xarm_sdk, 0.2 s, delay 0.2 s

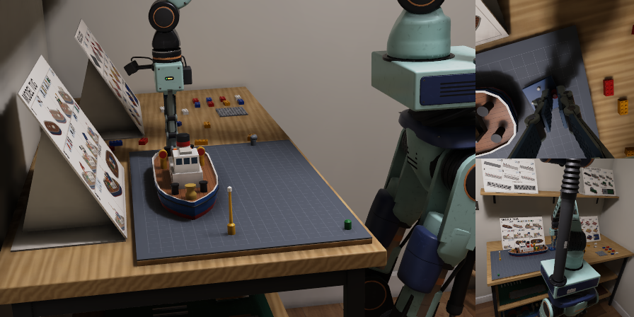R 552 -135 869, 0 -4 -100, -1 -100 4, 11. Base. Camera 646 1596 1321, -13 -95 -28, -99 15 -4
arm.set_servo_cartesian([552.4, -134.7, 869.2, 177.6, 0.0, -0.4])
arm.set_gripper_position(67)
base.move(0.0, 0.0, 0.0)

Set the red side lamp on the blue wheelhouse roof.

arm.set_servo_cartesian([554.3, -145.0, 869.3, 177.6, 0.0, -0.4])
arm.set_gripper_position(0)
base.move(0.1, 0.0, 0.0)
